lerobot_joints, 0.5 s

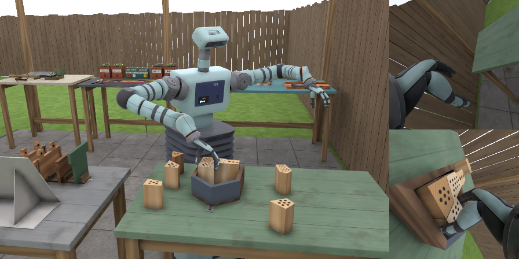R joints 63 84 -69 110 74 -40 12, 529 -310 923, 27 -24 -93, 67 74 1, 59, tips 12 6 105, 18 77 106, 3 78 105. L joints 5 96 9 116 84 -57 53, 491 415 1073, 26 0 -97, -97 2 -26, 68, tips 13 1 105, 18 -79 106, 3 -79 105. Torso joints 248. Base. Camera 1600 -1014 1491, -81 50 -30, 52 85 -2
{"right_j1.pos": 62.7, "right_j2.pos": 83.7, "right_j3.pos": -69.4, "right_j4.pos": 110.3, "right_j5.pos": 73.7, "right_j6.pos": -39.7, "right_j7.pos": 12.0, "right_grip.pos": 73, "right_thumb_x.pos": 12.1, "right_thumb_y.pos": 6.2, "right_thumb_z.pos": 105.0, "right_index_x.pos": 17.5, "right_index_y.pos": 77.1, "right_index_z.pos": 106.4, "right_middle_x.pos": 3.5, "right_middle_y.pos": 78.2, "right_middle_z.pos": 104.9, "left_j1.pos": 5.3, "left_j2.pos": 95.8, "left_j3.pos": 8.8, "left_j4.pos": 116.0, "left_j5.pos": 84.4, "left_j6.pos": -57.3, "left_j7.pos": 52.9, "left_grip.pos": 84, "left_thumb_x.pos": 12.6, "left_thumb_y.pos": 0.9, "left_thumb_z.pos": 104.6, "left_index_x.pos": 17.5, "left_index_y.pos": -79.4, "left_index_z.pos": 105.6, "left_middle_x.pos": 3.3, "left_middle_y.pos": -79.1, "left_middle_z.pos": 105.3, "t1.pos": 248.3, "forward.pos": 0.0, "left.pos": 0.0, "turn_left.pos": 0.0}

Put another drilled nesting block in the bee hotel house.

{"right_j1.pos": 63.5, "right_j2.pos": 84.2, "right_j3.pos": -69.2, "right_j4.pos": 110.6, "right_j5.pos": 74.9, "right_j6.pos": -40.8, "right_j7.pos": 12.5, "right_grip.pos": 80, "right_thumb_x.pos": 12.0, "right_thumb_y.pos": 3.5, "right_thumb_z.pos": 104.9, "right_index_x.pos": 17.5, "right_index_y.pos": 79.6, "right_index_z.pos": 106.3, "right_middle_x.pos": 3.4, "right_middle_y.pos": 80.9, "right_middle_z.pos": 105.1, "left_j1.pos": 5.3, "left_j2.pos": 95.8, "left_j3.pos": 8.9, "left_j4.pos": 116.0, "left_j5.pos": 84.4, "left_j6.pos": -57.3, "left_j7.pos": 52.9, "left_grip.pos": 84, "left_thumb_x.pos": 12.6, "left_thumb_y.pos": 0.9, "left_thumb_z.pos": 104.6, "left_index_x.pos": 17.5, "left_index_y.pos": -79.5, "left_index_z.pos": 105.5, "left_middle_x.pos": 3.3, "left_middle_y.pos": -79.3, "left_middle_z.pos": 105.3, "t1.pos": 248.2, "forward.pos": -0.2, "left.pos": 0.0, "turn_left.pos": 0.0}
